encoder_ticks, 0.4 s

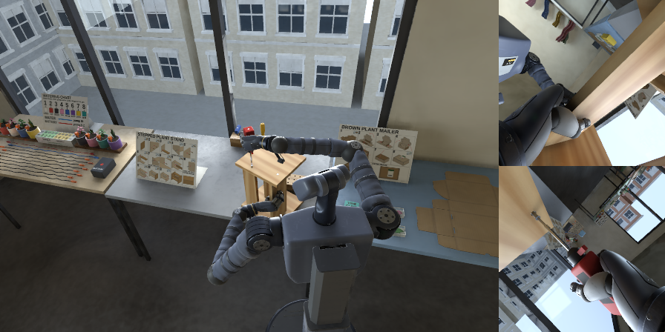R joints 102 -1 -80 87 42 -48 -38, 574 241 1290, 97 21 -10, -23 93 -28, 0, tips 23 33 125, 21 47 113, 5 33 94, -8 32 94, -27 43 104. L joints -2 37 -13 110 -46 54 -9, 458 113 1001, 76 -60 25, 62 78 1, 11, tips 15 -32 124, 21 -58 125, 3 -59 125, -13 -58 121, -28 -56 108. Torso joints 718. Base. Camera -663 232 2225, 74 1 -67, -6 -100 -8
3213,2031,1140,3034,2525,1501,1616,0,23,33,125,21,47,113,5,33,94,-8,32,94,-27,43,104,2024,2464,1903,3295,1528,2664,1945,11,15,-32,124,21,-58,125,3,-59,125,-13,-58,121,-28,-56,108,718,0,0,2048

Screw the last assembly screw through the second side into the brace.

3208,2025,1132,3037,2508,1483,1633,0,20,54,119,19,33,104,6,26,78,-6,25,85,-17,36,98,2020,2462,1905,3300,1529,2660,1946,0,23,-84,87,19,-31,112,5,-48,121,-12,-54,119,-27,-54,108,717,0,0,2048
